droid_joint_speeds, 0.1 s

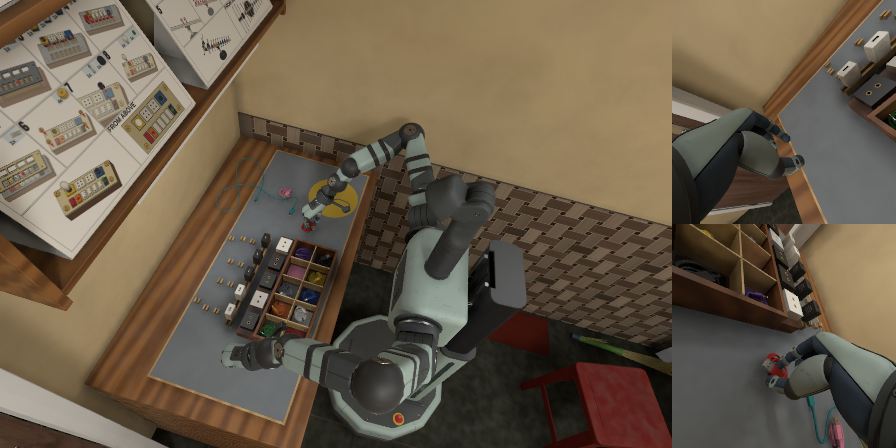R joints 140 68 23 121 28 -2 -84, 443 -271 40, 0 1 -100, 76 65 0, 5, tips 13 26 104, 14 50 106, 5 37 54, -8 35 48. L joints 160 31 6 119 21 -1 -24, 501 291 160, 0 0 -100, -100 0 0, 14, tips 13 -21 104, 13 -58 105, 5 -37 62, -8 -34 55. Torso joints 638. Base. Camera 292 559 1224, 4 -59 -81, -97 -21 10

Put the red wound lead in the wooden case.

[0.56, -0.10, 0.11, 0.21, 0.41, -0.21, 0.44, 1.00, 0.000, 0.000, 0.000, 0.000, 0.000, 0.000, 0.000, 0.000, 0.000, 0.000, 0.000, 0.000, -0.01, 0.00, 0.00, -0.01, 0.00, 0.00, 0.00, 0.83, 0.000, 0.000, 0.000, 0.000, 0.000, 0.000, 0.000, 0.000, 0.000, 0.000, 0.000, 0.000, 0.000, 0.000, 0.000, 0.00]
